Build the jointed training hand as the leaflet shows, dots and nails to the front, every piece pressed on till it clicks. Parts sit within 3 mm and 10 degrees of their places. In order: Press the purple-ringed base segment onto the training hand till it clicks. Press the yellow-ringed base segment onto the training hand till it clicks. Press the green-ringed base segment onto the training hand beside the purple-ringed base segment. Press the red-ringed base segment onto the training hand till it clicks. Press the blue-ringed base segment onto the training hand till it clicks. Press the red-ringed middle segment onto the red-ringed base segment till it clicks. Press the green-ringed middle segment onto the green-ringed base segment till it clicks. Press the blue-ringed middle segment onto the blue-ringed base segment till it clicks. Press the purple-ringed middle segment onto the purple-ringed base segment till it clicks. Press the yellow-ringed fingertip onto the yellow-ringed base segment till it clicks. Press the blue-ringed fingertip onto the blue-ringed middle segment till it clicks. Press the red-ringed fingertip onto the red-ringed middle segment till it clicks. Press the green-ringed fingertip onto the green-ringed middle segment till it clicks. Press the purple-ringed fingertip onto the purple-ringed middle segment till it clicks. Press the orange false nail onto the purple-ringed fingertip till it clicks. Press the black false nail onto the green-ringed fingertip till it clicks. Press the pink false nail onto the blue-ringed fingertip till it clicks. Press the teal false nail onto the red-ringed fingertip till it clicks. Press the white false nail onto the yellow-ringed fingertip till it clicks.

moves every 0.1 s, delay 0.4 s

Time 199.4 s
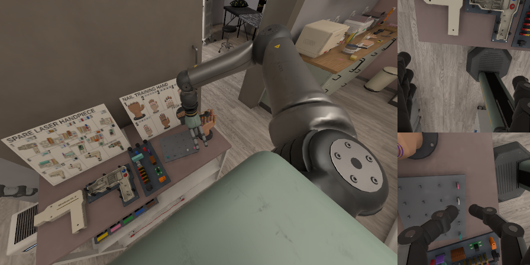C554 R492652355507599486540484410013t500484645i523602629m500514647r477603629e550541355 L376590259501600500582500557126t500576645i523426647m500426647r477426647e384494188 E465553

hold
R501501499
hold
hold
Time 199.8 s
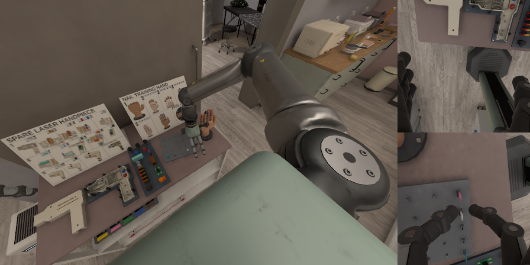C554 R492668354507599485536484408013t500484645i523602629m500514647r477603629e546551355 L376590259501600500582500557126t500576645i523426647m500426647r477426647e384494188 E465553

R501504499
R501509499
R501512499
R500513500
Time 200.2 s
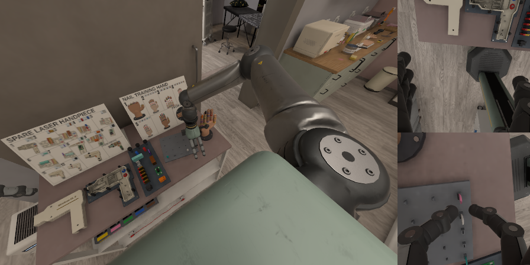C554 R492670354506599486536484408013t500484645i523602629m500514647r477603629e545552355 L376590259501600500582499557126t500576645i523426647m500426647r477426647e384494188 E465553

R500510499e499512499
R501506499e502510499
Re503507499
R501500500
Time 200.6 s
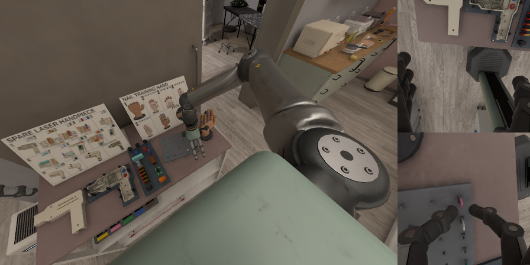C554 R492674354506599485536484408013t500484645i523602629m500514647r477603629e544554355 L376590259501600500582499557126t500576645i523426647m500426647r477426647e384494188 E465553

hold
Rt500502500m500498500
Rt500505500m500495500
R500499499m500495500
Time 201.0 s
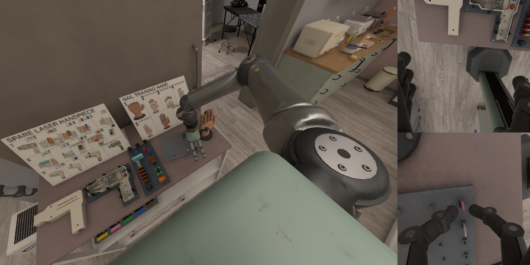C554 R492677354506599486536484408013t500484645i523602629m500514647r477603629e545558355 L376590259501600500582500557126t500576645i523426647m500426647r477426647e384494188 E465553

Rt500505500m500495500
Rt500505500m500495500
Rt500505500m500495500
R501498499t500505500m500498500
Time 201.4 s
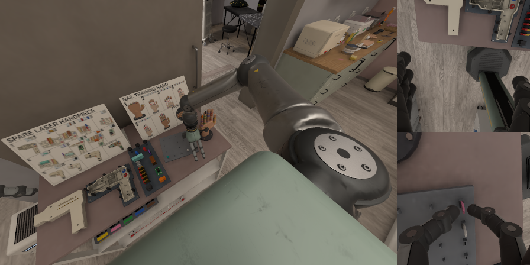C554 R492677354506599486536484408008t500486645i523602629m500512647r477603629e545559355 L376590259501600500582499557126t500576645i523426647m500426647r477426647e384494188 E465553

R501493499t500504498i500499501m500492496r500498501
R501485500t500508496i500496503m500485492r500494505
R501472500t500511494i500494505m500479489r500494505
R501460500t500511494i500494505m500481490r500494505
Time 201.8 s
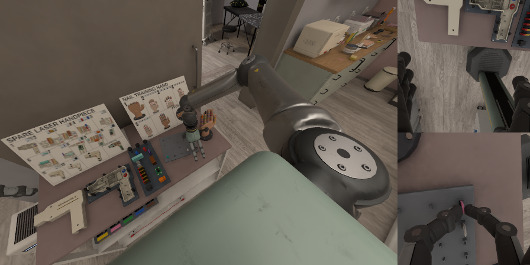C554 R492677354506599486536484408000t500490645i523602629m500508648r477603629e545559355 L376590259501600500582499557126t500576645i523426647m500426647r477426647e384494188 E465553

R503453502500498500500t500512494i500494505m500480490r500494505e511472500
R504448505500497500500i500493505r500493505e510470498
R508448510500496500500i500493504r500493504e514472497
R511451514499495500500i500493504r500493504e513474496
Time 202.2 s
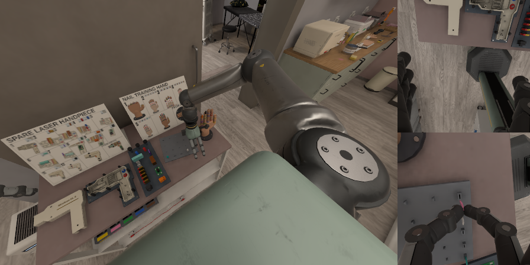C554 R492668354506599486536485408000t500492645i523598633m500506646r477597633e547555355 L376590259501600500582499557126t500576645i523426647m500426647r477426647e384494188 E465553

R515454520499494500500i500493504r500493504e512475495
R519459525500494499500i500494503r500493504
R521461529500494499500i500494503r500493504e507477494
R522463530500494500500i500495503r500493503e505472492
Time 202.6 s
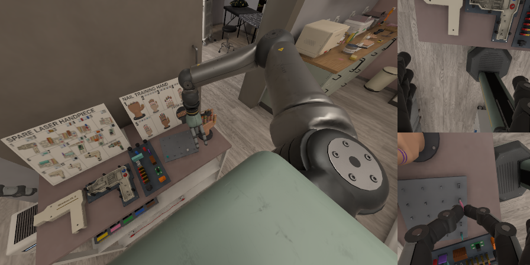C554 R494645358506599486541485410000t500492645i523590638m500506646r477589639e554542354 L376590259501600500582499557126t500576645i523426647m500426647r477426647e384494188 E465553

R522464530500495500500e503477493
R522465530500495500500i500497502e499475492
R520475527500496500500i500497502e495480494
R517484524500497499500
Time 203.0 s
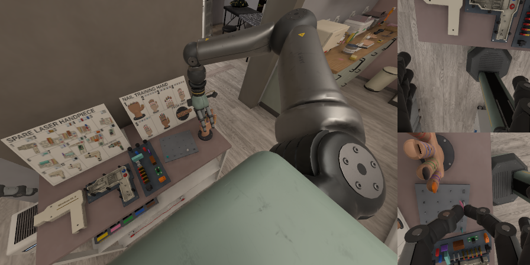C554 R502628370507599487549485414000t500492645i523583642m500506646r477581643e560532352 L376590259501600500582500557126t500576645i523426647m500426647r477426647e384494188 E465553

R511498515
R505506506
R503506501501500500500
hold
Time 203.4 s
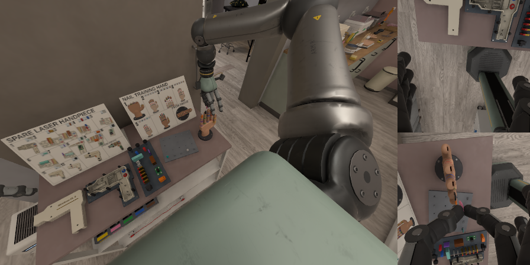C554 R511615382508599487555485418000t500492645i523579645m500506646r477577645e561521348 L376590259501600500582500557126t500576645i523426647m500426647r477426647e384494188 E465553

hold
hold
R500502498
R501505498499500499500
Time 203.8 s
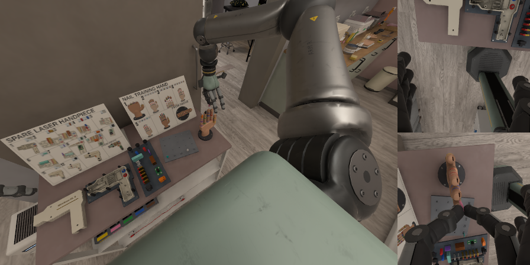C554 R514616385508599487555484418000t500492645i523578645m500506646r477577645e561521348 L376590259501600500582500557126t500576645i523426647m500426647r477426647e384494188 E465553

R502506498
R501507498499501499500
R501507498
R501507498
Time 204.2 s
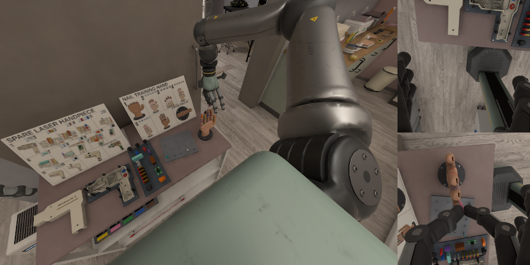C554 R514617385509599487555484418000t500492645i523578645m500506646r477577645e561522348 L376590259501600500582500557126t500576645i523426647m500426647r477426647e384494188 E465553

R501506499
R500504499
R499503500
R499502500
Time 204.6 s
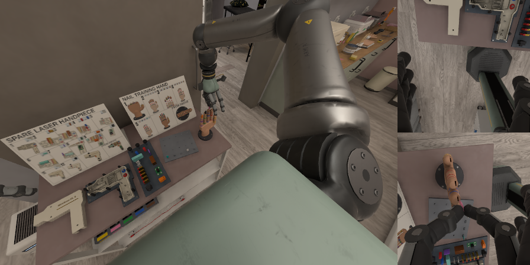C554 R514620385510598485554482418000t500492645i523578645m500506646r477577645e560523349 L376590259501600500582500557126t500576645i523426647m500426647r477426647e384494188 E465553

R500502500
R501502499
R501502499
R501502499
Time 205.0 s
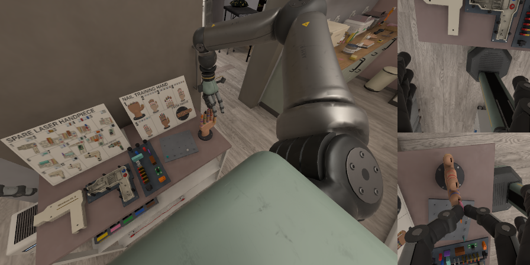C554 R514623385510598485555482418000t500492645i523578645m500506646r477577645e559525350 L376590259501600500582500557126t500576645i523426647m500426647r477426647e384494188 E465553

R500501500
R500501500
hold
hold
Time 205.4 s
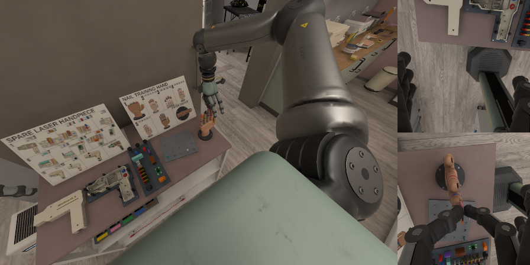C554 R514624385510598486554483418000t500492645i523578645m500506646r477577645e559525350 L376590259501600500582500557126t500576645i523426647m500426647r477426647e384494188 E465553

hold
Rt500506497m500490495
Rt500501500m500499500
Rt500499500m500501500
hold
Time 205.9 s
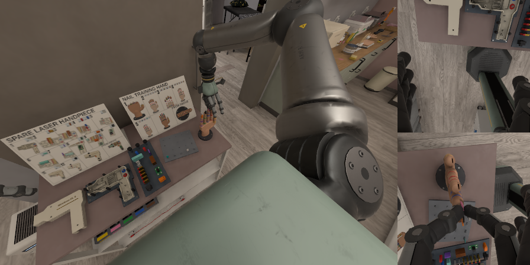C554 R514625386510598485554482418000t500491645i523578645m500507647r477577645e559526350 L376590259501600500582500557126t500576645i523426647m500426647r477426647e384494188 E465553

Rt500499499m500500499
Rt500499499i500502499m500501499r500502499
Rt500495500i500504498m500505500r500505498
Rt500493500i500514492m500507500r500514493
Rt500495500i500515491m500505500r500517491
Rt500498500i500515490m500502500r500513491
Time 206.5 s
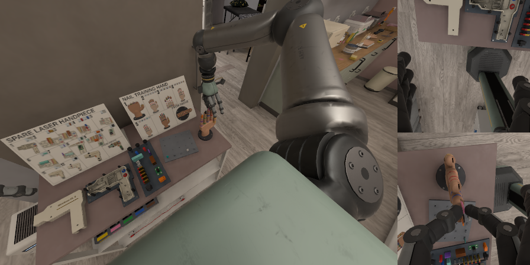C554 R514625386510598486554483418001t500490645i523578645m500509647r477577645e559526350 L376590259501600500582500557126t500576645i523426647m500426647r477426647e384494188 E465553

Ri500512491r500511492
Rr500504496
R501498499i500505496r500508493
R501496499r500505496
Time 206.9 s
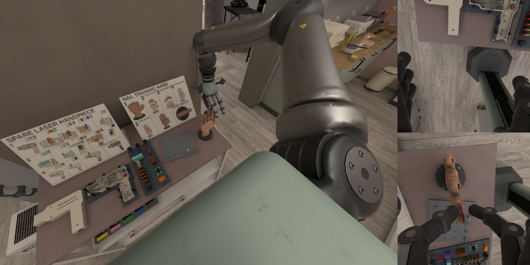C554 R514624386510598486554483418012t500484644i523591638m500514646r477593637e559526350 L376590259501600500582500557126t500576645i523426647m500426647r477426647e384494188 E465553

R500494498i500502498
R500494498i500501499
R501496499
Rr500501499
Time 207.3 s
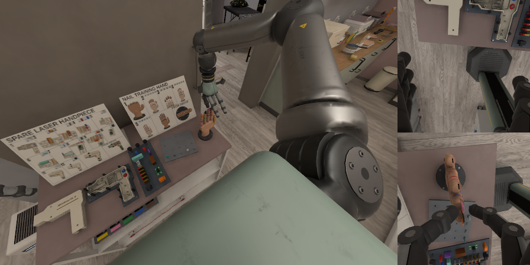C554 R514624386510598486555483418012t500484645i523601630m500514647r477601631e559526350 L376590259501600500582500557126t500576645i523426647m500426647r477426647e384494188 E465553

hold
Rt500501500m500498500
Rt500504500m500495500
hold
